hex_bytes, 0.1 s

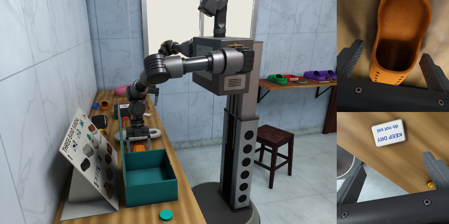R -145 532 1663, -11 97 -19, -86 0 50, 88. L -158 584 1056, 3 96 -27, 99 0 12, 88. Base. Camera 611, -1 34 94, 100 2 0

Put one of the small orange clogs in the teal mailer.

8008008008008008003338037FE806800800800904800800800
